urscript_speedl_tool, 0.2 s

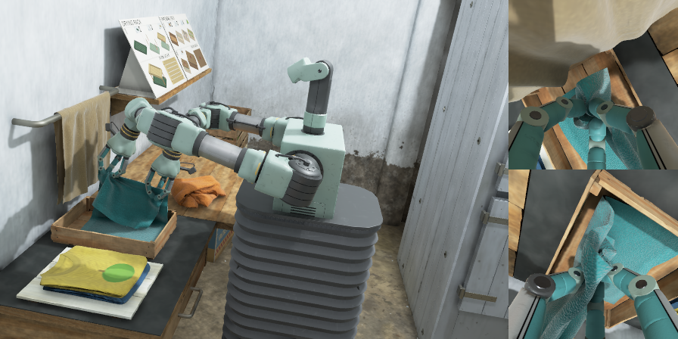R -253 661 1440, -30 95 4, -14 0 -99, 2, tips 0 -9 148, 8 5 148, -6 7 146. L -415 605 1462, -44 90 6, 14 0 99, 7, tips 0 3 146, 8 -12 146, -15 -4 143. Base. Camera 1593, 4 35 94, 99 -11 0

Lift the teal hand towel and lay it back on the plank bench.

speedl(in_tool([-0.020, 0.032, -0.059, 0.00, 0.00, 0.00]), a=5) # right
rq_move(190) # right
set_thumb([0.000, 0.000, 0.000]) # right
set_index([0.000, 0.000, 0.000]) # right
set_middle([0.000, 0.000, 0.000]) # right
speedl(in_tool([0.028, -0.029, -0.053, 0.00, 0.00, 0.00]), a=5) # left
rq_move(215) # left
set_thumb([0.000, 0.000, 0.000]) # left
set_index([0.000, 0.000, 0.000]) # left
set_middle([0.000, 0.000, 0.000]) # left
set_base([0.000, 0.000, 0.00])
